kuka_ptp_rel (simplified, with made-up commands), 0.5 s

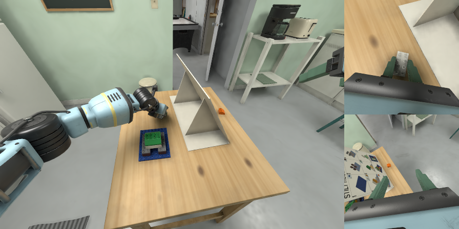R joints 140 65 -74 123 -110 92 62, 537 -325 339, 72 -10 -68, -14 -99 0, 74. L joints 109 21 -86 64 -118 51 31, 746 111 16, 55 -21 -81, -34 -94 2, 31. Torso joints 311. Base. Camera 227 8 479, 74 7 -67, 9 -100 0

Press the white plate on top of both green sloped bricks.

L: PTP_REL {A1 2.75, A2 1.95, A3 2.13, A4 2.03, A5 6.59, A6 2.22, A7 -9.69}
L: GRIP(20.6)
